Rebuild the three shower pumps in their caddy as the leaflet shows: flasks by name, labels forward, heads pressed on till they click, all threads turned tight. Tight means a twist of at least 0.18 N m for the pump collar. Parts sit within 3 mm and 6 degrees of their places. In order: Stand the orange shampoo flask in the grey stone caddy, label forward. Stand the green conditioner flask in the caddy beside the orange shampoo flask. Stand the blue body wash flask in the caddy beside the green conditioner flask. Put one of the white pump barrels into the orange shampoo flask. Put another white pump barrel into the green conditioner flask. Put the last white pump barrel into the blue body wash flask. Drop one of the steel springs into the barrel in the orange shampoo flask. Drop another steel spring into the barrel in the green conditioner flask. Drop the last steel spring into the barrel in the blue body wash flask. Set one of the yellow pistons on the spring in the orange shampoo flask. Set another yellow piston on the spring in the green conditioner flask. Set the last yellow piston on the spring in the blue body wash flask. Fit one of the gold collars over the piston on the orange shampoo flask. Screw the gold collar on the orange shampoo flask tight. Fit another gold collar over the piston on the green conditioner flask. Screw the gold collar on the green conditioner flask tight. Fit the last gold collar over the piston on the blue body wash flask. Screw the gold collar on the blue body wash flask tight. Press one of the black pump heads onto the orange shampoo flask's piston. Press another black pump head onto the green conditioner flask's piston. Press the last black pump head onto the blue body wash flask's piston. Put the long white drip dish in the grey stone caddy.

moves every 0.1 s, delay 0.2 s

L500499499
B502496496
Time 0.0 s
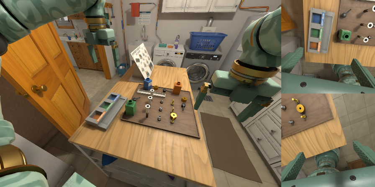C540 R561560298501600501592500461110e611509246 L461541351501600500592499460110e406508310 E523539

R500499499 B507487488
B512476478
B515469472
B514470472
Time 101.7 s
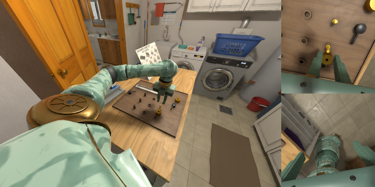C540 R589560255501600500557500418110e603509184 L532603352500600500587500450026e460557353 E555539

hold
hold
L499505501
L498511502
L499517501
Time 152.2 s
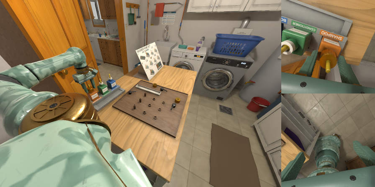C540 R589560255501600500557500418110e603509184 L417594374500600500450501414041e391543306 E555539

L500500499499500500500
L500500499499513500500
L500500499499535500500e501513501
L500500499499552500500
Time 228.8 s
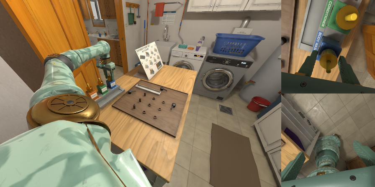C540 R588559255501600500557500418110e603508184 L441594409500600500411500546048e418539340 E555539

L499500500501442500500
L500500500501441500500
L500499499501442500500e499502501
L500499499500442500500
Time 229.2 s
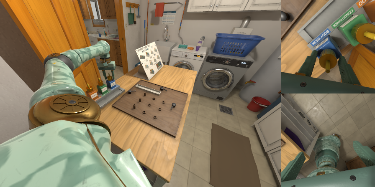C540 R588559255501600500557500418110e603508184 L441594409501600500401500486048e418538340 E555539

L500499500500442500500
L499493500500454500500
L500480500500476500500
L500466499500493500500
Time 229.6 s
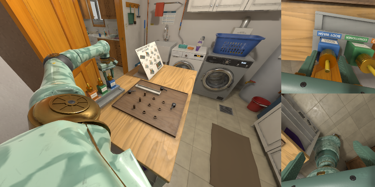C540 R588559254501600500557500418110e603508184 L441593409500600500444500417048e418538340 E555539

L501455499500499500500
L504458498500498500500
L511469496500495501500
L520486492500491501500
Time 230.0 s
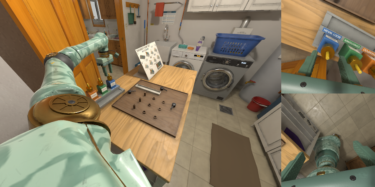C540 R588559254501600500557500418110e603508184 L441581409501600500463500407048e419538340 E555539

L530500489500486500500
L535512487500483500497
L538521486500481500500
L539527485500481499500
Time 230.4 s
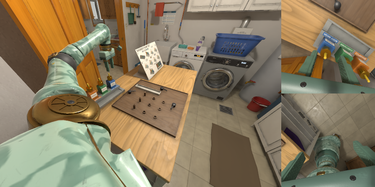C540 R588559254501600500557500418110e603508184 L449574406500600500475500403048e421538342 E555539

L539532485500481499500
L537536486500482499500
L535541487500483499500
L529543489500486499500
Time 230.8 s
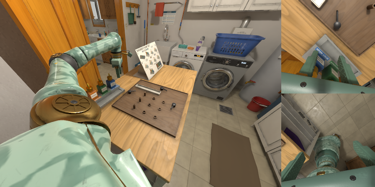C540 R588559254501600500557500418110e603508184 L465584400500600500502500400045e421539342 E555539

L522545492500490499500
L513539495500494500500
L506528497500497500500
L501516499
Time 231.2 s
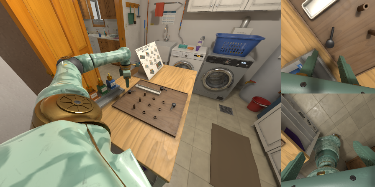C540 R588559254501600500557500418110e603508184 L477602395500600500523500403045e425543344 E555539

hold
hold
hold
L502503501
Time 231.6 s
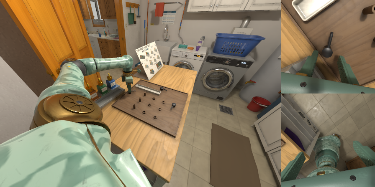C540 R588559254501600500557500418110e603508184 L479610395500600499525499403045e426545345 E555539

L503508503
L502515503
L500518501
L500513500
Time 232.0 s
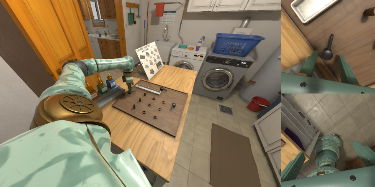C540 R588559254501600500557500418110e603508184 L479613396500600499525499403045e427546346 E555539

hold
L500500500501500500500
L499499499501500500460
L499499499500500500460
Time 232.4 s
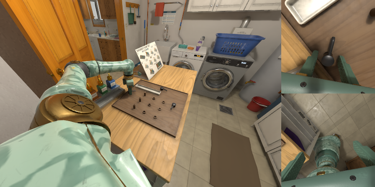C540 R588559254501600500557500418110e603508184 L479617396500600499525499403045e429547346 E555539

L500499500500500500460
L501499500500500500490
L500499500500500500490
L499499500500500500490
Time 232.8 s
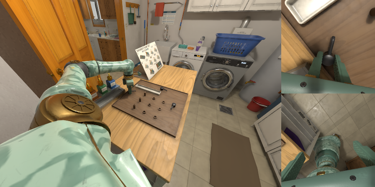C540 R588559254501600500557500418110e603508184 L479617396500600500525500403025e428547346 E555539

hold
hold
L500500499
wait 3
L499486500
L498472499500501500500
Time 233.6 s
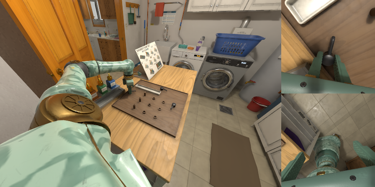C540 R588559254501600500557500418110e603508184 L479617396500600500525500403025e428547346 E555539

L490460495500505499500
L480455491500509500500
L471455486499512500500
L465459484499515500500
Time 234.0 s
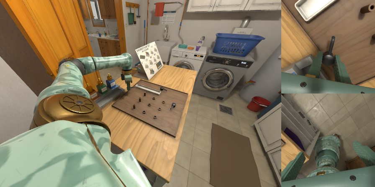C540 R588559254501600500557500418110e603508183 L477605395501600501521500402025e425544345 E555539

L461462482499517500500
L459464481499518500500e471477472
L457467480499518500500
L456469480499519500500
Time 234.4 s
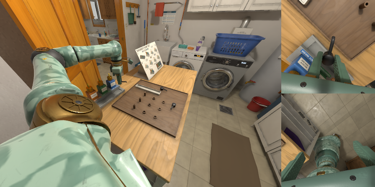C540 R588559254501600500557500418110e603508184 L462588388501600501499501400025e414532336 E555539

L455471480499519501500
L455472480499520501500
L456476479499520500500e479495467
L456482480499519500500e481501468
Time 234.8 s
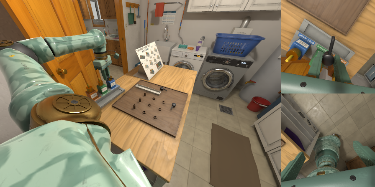C540 R588559255501600500557500418110e603508184 L444576380500600500473501404025e403525323 E555539

L460492482499517500500e484505472
L466501484499515500500e486508476
L476510489500511500500
L486516493500506501500
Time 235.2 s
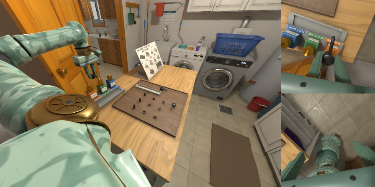C540 R588558254501600500557500418110e603508184 L428570373501600500449500414025e395524310 E555539

L494515497
L498510499500501500500
L499505500
L499501500500500500500
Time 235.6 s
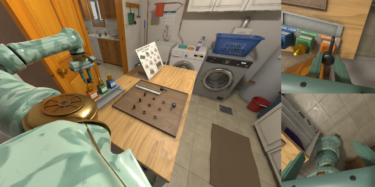C540 R588559255501600500557500418110e603508184 L422576371500600500442500418025e392529305 E555539

hold
hold
L495502503
L490504506
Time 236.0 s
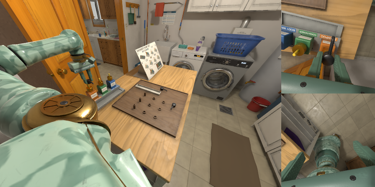C540 R588559255501600500557500418110e603508184 L422576371500600500442500419025e392529305 E555539

L487504508
L488504507
L492506504
L497508501
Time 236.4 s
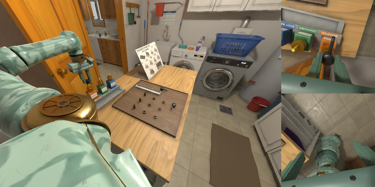C540 R588559255501600500557500418110e603508184 L418578373500600500442500419025e392530306 E555539

L500510500e499509500
L500510500
L500508500
L500507500
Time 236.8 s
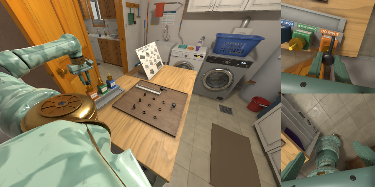C540 R588559255501600500557500418110e603508184 L417581374500600500442501419025e392532306 E555539

hold
hold
L499508501
L498509501
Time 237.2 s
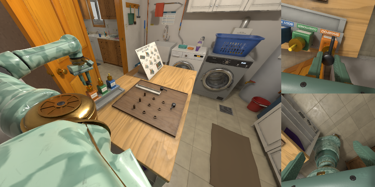C540 R588559255501600501557500418110e603508184 L417581374500600501442501419025e391533306 E555539

hold
hold
hold
L499510501
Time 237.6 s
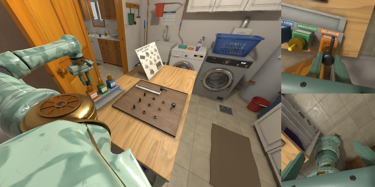C540 R588559255501600501557500418110e603508184 L417581375500600501442501419025e391534307 E555539

hold
hold
L499508500
L500505500
L500502500
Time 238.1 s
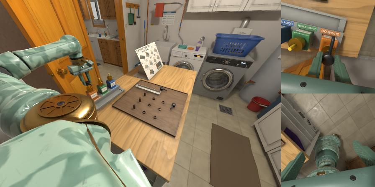C540 R588559255501600501557500418110e603508184 L417581375500600501442501419025e391534307 E555539

L501500500
L501499500
hold
hold
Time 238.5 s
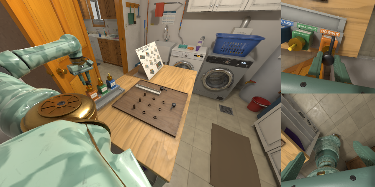C540 R588559254501600500557500418110e603508184 L417581374500600500442500419025e392533306 E555539

hold
L499503500
L499507500
L499510500
L499513501
hold
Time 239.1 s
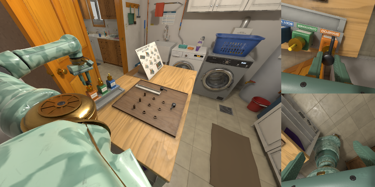C540 R588559255501600501557500418110e603508184 L417581374500600500442500419025e391533306 E555539

L498513502
hold
hold
L499514501
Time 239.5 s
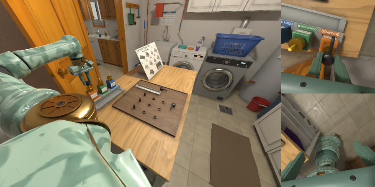C540 R588559255501600501557500418110e603508184 L417582375500600501442501419025e391533307 E555539

L498515501
hold
hold
L499512501
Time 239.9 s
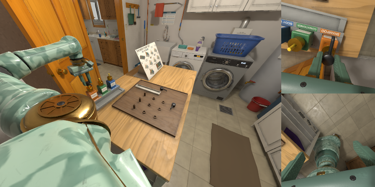C540 R588559255501600501557500418110e603508184 L416583375500600501442501419025e391534307 E555539

hold
L499511501
L500505500500500500500
L501498500
L500493500e500500500
L499490500e500499500
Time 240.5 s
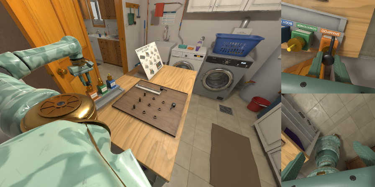C540 R588559255501600500557500418110e603508184 L417582374500600501442501419025e391533306 E555539

L500491500501500500500
hold
hold
L499499499
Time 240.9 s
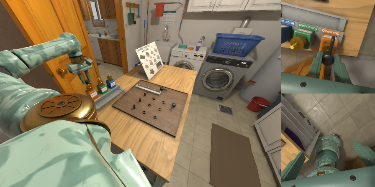C540 R588559255501600500557500418110e603508184 L417579374500600502442501419025e392533306 E555539

hold
hold
L500499500
L500500500
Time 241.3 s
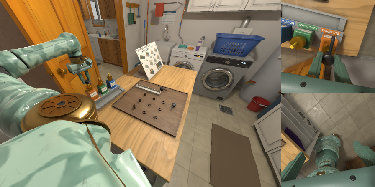C540 R588559254501600500557500418110e603508184 L417579374500600502442501419025e391533305 E555539

L501503500
L501507499
L501507499
L501503499
L501501499
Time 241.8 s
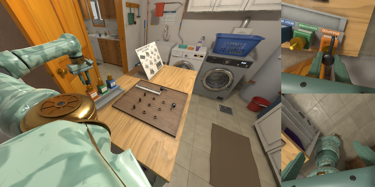C540 R588559254501600500557500418110e603508184 L417581374500600502442501419025e391533306 E555539

L501503499
L500503499
L500502500
hold
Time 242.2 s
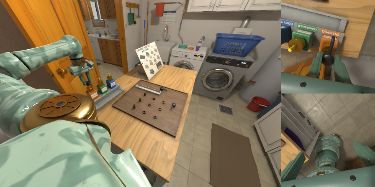C540 R588559255501600500557500418110e603508184 L417582374500600502442501419025e391534305 E555539

hold
L500502499500500500514
hold
hold
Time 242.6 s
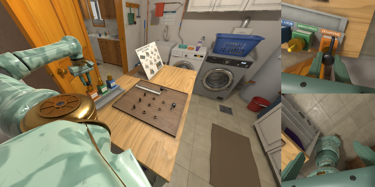C540 R588559255501600500557500418110e603508184 L417582374500600502442501419025e391534306 E555539

hold
L500498500
L500488500
L500476500
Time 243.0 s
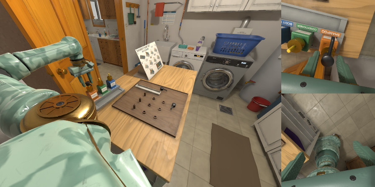C540 R588559255501600500557500418110e603508184 L417583374500600502442501419039e391534305 E555539

L505470499499502500500
L513471498499504500500e505487506
L529479497500509500500
L544487497500515500506
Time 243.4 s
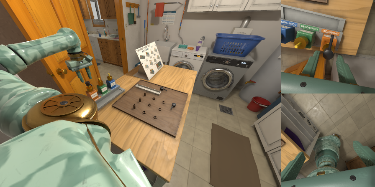C540 R588559255501600500557500418110e603508184 L419574374500600501440501420039e392530306 E555539

L554496495499518500500
L558502495499519500500
L558507494500519500500e515507528
L558509495500519500500e518512532
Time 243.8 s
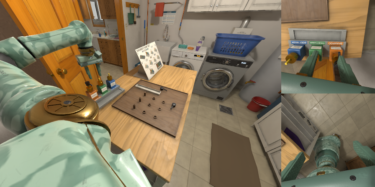C540 R588559254501600500557500418110e603508184 L437569372499600501425500434045e395526312 E555539

L558510495500519499500
L558512495500519499500
L557513494500518499500
L557514494499518499500
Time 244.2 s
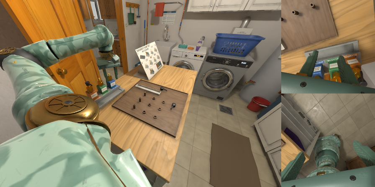C540 R588559254501600500557500418110e603508184 L461573370500600501410500457045e403530324 E555539

L556513494500519500500
L557513495500519500500
L557513494500518499500
L557514495500518499500
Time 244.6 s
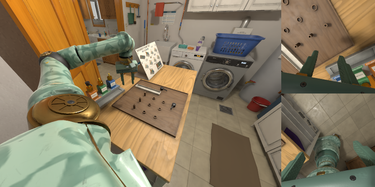C540 R588559254501600500557500418110e603508184 L484579367499600501402499483045e416536338 E555539

L557514494500519499500
L557513494500519500500e551520517
L556514495501518500500
L556515495501518500500
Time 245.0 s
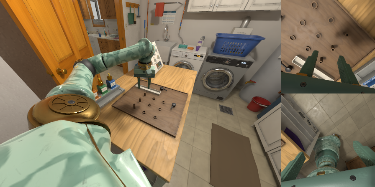C540 R588559254501600500557500418110e603508184 L508585365500600500400500509045e436547350 E555539

L555517494500518499500
L555518495500518499500
L554521495500518500500
L552523495501518500500
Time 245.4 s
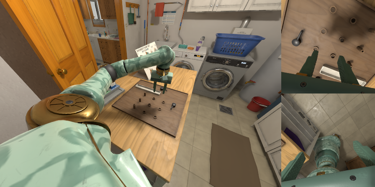C540 R588559255501600500557500418110e603508184 L532592362500600500406500535045e459554353 E555539

L547528496501516499500
L540531497501513499500
L526529498501509499500
L513522499501505499500
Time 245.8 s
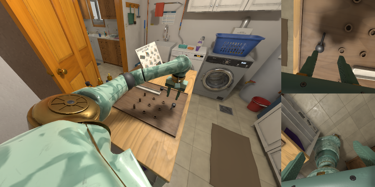C540 R588559255501600500557500418110e603508184 L553602360500600499417500556045e481563350 E555539

L503512501
L500504501
hold
hold
